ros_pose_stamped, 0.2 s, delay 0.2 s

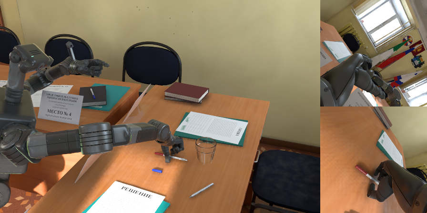R 674 -248 -4, 12 -12 -99, 72 70 0, 14, tips 17 26 106, 17 67 107, 6 43 74, -10 40 66, -21 39 59. L 452 68 332, -14 -97 17, -99 14 -2, 72, tips 15 12 123, 15 -106 124, 6 -43 74, -10 -40 66, -21 -39 60. Camera 161 -1347 865, 35 82 -46, 92 -40 -1
right_pose: {position: {x: 0.6739, y: -0.2483, z: -0.0043}, orientation: {x: 0.387, y: 0.918, z: -0.031, w: 0.080}}
right_gripper: {position: 0.0141}
right_thumb: {thumb_x: 0.0168, thumb_y: 0.0260, thumb_z: 0.1060}
right_index: {index_x: 0.0174, index_y: 0.0668, index_z: 0.1065}
right_middle: {middle_x: 0.0061, middle_y: 0.0434, middle_z: 0.0743}
right_ring: {ring_x: -0.0099, ring_y: 0.0401, ring_z: 0.0661}
right_little: {little_x: -0.0211, little_y: 0.0391, little_z: 0.0594}
left_pose: {position: {x: 0.4520, y: 0.0680, z: 0.3317}, orientation: {x: 0.416, y: -0.490, z: 0.507, w: 0.575}}
left_gripper: {position: 0.0717}
left_thumb: {thumb_x: 0.0151, thumb_y: 0.0123, thumb_z: 0.1230}
left_index: {index_x: 0.0154, index_y: -0.1055, index_z: 0.1238}
left_middle: {middle_x: 0.0060, middle_y: -0.0433, middle_z: 0.0742}
left_ring: {ring_x: -0.0097, ring_y: -0.0401, ring_z: 0.0663}
left_little: {little_x: -0.0214, little_y: -0.0390, little_z: 0.0598}

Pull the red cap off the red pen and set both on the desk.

right_pose: {position: {x: 0.6731, y: -0.2484, z: -0.0077}, orientation: {x: 0.386, y: 0.919, z: -0.034, w: 0.078}}
right_gripper: {position: 0.0068}
right_thumb: {thumb_x: 0.0178, thumb_y: 0.0310, thumb_z: 0.1060}
right_index: {index_x: 0.0175, index_y: 0.0617, index_z: 0.1076}
right_middle: {middle_x: 0.0060, middle_y: 0.0434, middle_z: 0.0736}
right_little: {little_x: -0.0216, little_y: 0.0390, little_z: 0.0591}
left_pose: {position: {x: 0.4522, y: 0.0681, z: 0.3318}, orientation: {x: 0.416, y: -0.490, z: 0.507, w: 0.574}}
left_gripper: {position: 0.0716}
left_thumb: {thumb_x: 0.0150, thumb_y: 0.0119, thumb_z: 0.1231}
left_index: {index_x: 0.0155, index_y: -0.1056, index_z: 0.1241}
left_middle: {middle_x: 0.0059, middle_y: -0.0431, middle_z: 0.0749}
left_ring: {ring_x: -0.0098, ring_y: -0.0403, ring_z: 0.0663}
left_little: {little_x: -0.0210, little_y: -0.0392, little_z: 0.0603}
